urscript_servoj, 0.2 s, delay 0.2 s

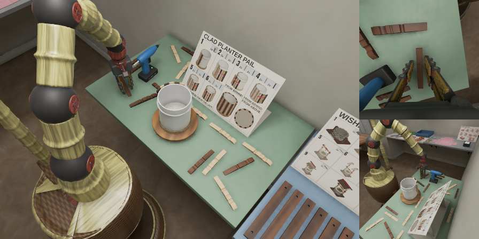R joints -36 19 19 108 0 34 -35, 447 299 26, 0 0 -100, -94 33 0, 32. Torso joints 127. Base. Camera 23 -472 1001, 40 38 -83, 69 -72 0
servoj([-0.6213, 0.3231, 0.3257, 1.8878, -0.0015, 0.6007, -0.6116])
rq_move(193)
set_torso([0.127])
set_base([0.000, 0.000, 0.0000])

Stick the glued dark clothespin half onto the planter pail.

servoj([-0.6219, 0.3280, 0.3246, 1.8829, -0.0025, 0.6062, -0.6104])
rq_move(226)
